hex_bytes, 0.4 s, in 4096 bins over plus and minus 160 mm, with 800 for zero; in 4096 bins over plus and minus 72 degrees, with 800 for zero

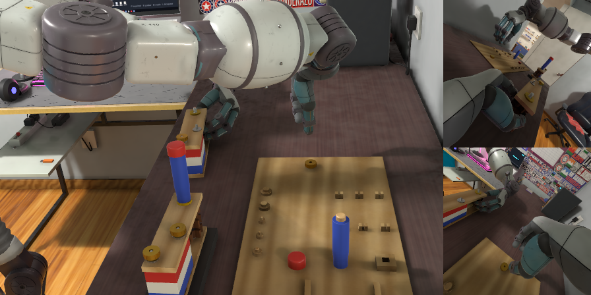R 138 507 1072, -1 100 1, -2 -1 100, 36, tips 22 30 153, 34 86 155, 9 87 154. L -114 591 1266, -68 38 -63, -68 -1 73, 38, tips 22 -28 153, 30 -85 154, 5 -88 154. Base. Camera 634, -4 46 89, 100 10 0

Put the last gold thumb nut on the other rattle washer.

7B07FAAD87F9801799B1D800800800800800800800800800800800800800800800CDC800800800800800800800800800800800800
